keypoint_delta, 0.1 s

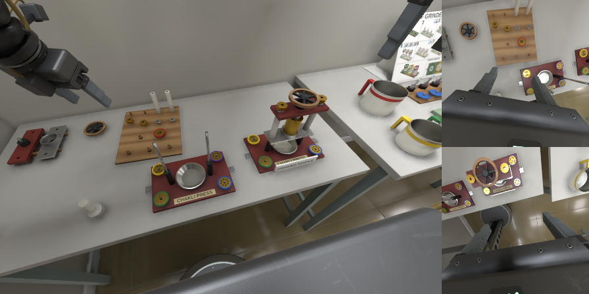R 339 127 327, 0 100 0, 97 0 24, 110. L -299 241 334, 7 93 36, 99 -1 -16, 72. Base. Camera 537, 0 78 63, 100 0 0

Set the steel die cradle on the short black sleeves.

R500500500 L450503512492507494490505481 B500500500
